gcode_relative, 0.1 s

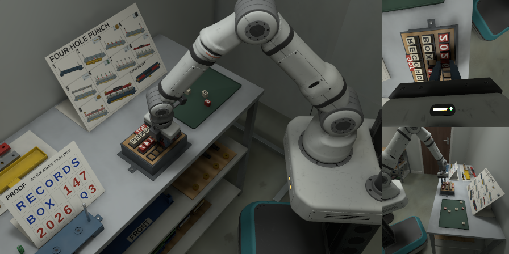R 567 -32 851, 0 -17 -98, -81 58 -11, 21. Base. Camera 440 863 1948, 3 -66 -75, -100 -5 1

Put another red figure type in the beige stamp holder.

G91 G1 X-0.4 Y1.4 Z-0.9 A0.5 B-0.2 C0.0 S0.0
